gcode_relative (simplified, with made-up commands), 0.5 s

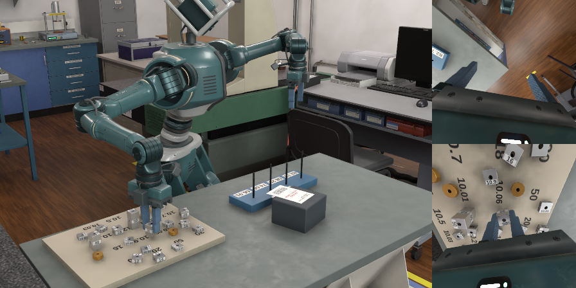R 230 -653 52, -1 -1 -100, 98 -18 -1, 23. L 381 169 209, 0 0 -100, 0 100 0, 110. Base. Camera 879 -1665 678, -39 86 -32, 91 41 -1

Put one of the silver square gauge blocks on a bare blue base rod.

T1 G91 G1 X37.5 Y69.1 Z62.7 A-0.2 B-0.1 C-1.5 S17.4
